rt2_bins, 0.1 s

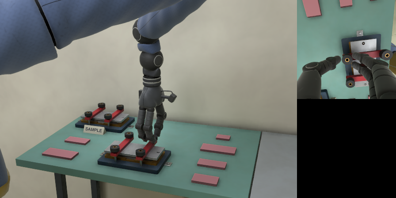R 705 -17 874, 0 0 -100, -95 -30 0, 31, tips 0 -28 176, 15 26 178, -15 26 178. Base. Camera -56 -875 1376, 62 72 -31, 75 -66 -2

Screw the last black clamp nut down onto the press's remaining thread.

0 128 128 128 127 128 166 202 128 128 128 128 128 128 128 128 128 128 128 128
